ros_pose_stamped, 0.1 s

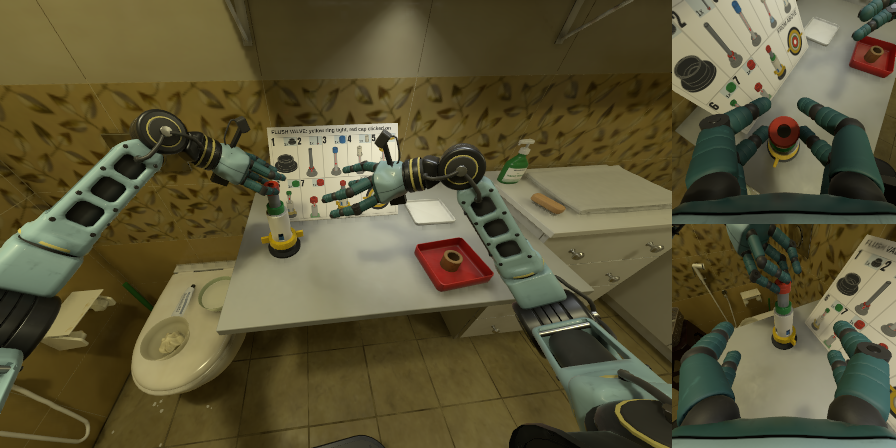R 531 -111 1061, 47 78 -41, 85 -52 0, 104, tips 18 -61 131, 19 60 131, -19 60 131, -19 -60 131. L 625 38 1048, 33 -69 -65, -91 -42 0, 26, tips 18 21 131, 19 -21 131, -19 -23 131, -19 23 132. Base. Head -11 41. Camera 137 -17 1323, 73 -15 -66, -20 -98 0
right_pose: {position: {x: 0.5306, y: -0.1109, z: 1.0608}, orientation: {x: -0.732, y: -0.411, z: -0.473, w: 0.267}}
right_gripper: {position: 0.1040}
right_thumb: {thumb_x: 0.0183, thumb_y: -0.0606, thumb_z: 0.1314}
right_index: {index_x: 0.0186, index_y: 0.0596, index_z: 0.1312}
right_middle: {middle_x: -0.0186, middle_y: 0.0598, middle_z: 0.1309}
right_ring: {ring_x: -0.0186, ring_y: -0.0600, ring_z: 0.1310}
left_pose: {position: {x: 0.6253, y: 0.0377, z: 1.0484}, orientation: {x: 0.765, y: -0.487, z: 0.356, w: 0.225}}
left_gripper: {position: 0.0262}
left_thumb: {thumb_x: 0.0184, thumb_y: 0.0213, thumb_z: 0.1313}
left_index: {index_x: 0.0186, index_y: -0.0211, index_z: 0.1306}
left_middle: {middle_x: -0.0186, middle_y: -0.0230, middle_z: 0.1314}
left_ring: {ring_x: -0.0186, ring_y: 0.0232, ring_z: 0.1316}
base: {forward: 0.0000, left: 0.0000, turn_left: 0.000}
head: {pan: -0.200, tilt: 0.721}

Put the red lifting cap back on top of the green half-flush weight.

right_pose: {position: {x: 0.5307, y: -0.1109, z: 1.0607}, orientation: {x: -0.732, y: -0.411, z: -0.473, w: 0.267}}
right_thumb: {thumb_x: 0.0183, thumb_y: -0.0612, thumb_z: 0.1314}
right_index: {index_x: 0.0186, index_y: 0.0597, index_z: 0.1312}
right_middle: {middle_x: -0.0186, middle_y: 0.0592, middle_z: 0.1317}
left_pose: {position: {x: 0.6252, y: 0.0377, z: 1.0487}, orientation: {x: 0.765, y: -0.487, z: 0.356, w: 0.225}}
left_gripper: {position: 0.0410}
left_thumb: {thumb_x: 0.0183, thumb_y: 0.0333, thumb_z: 0.1313}
left_index: {index_x: 0.0186, index_y: -0.0331, index_z: 0.1316}
left_middle: {middle_x: -0.0186, middle_y: -0.0110, middle_z: 0.1259}
left_ring: {ring_x: -0.0186, ring_y: 0.0107, ring_z: 0.1256}
base: {forward: 0.0000, left: -0.0001, turn_left: 0.000}
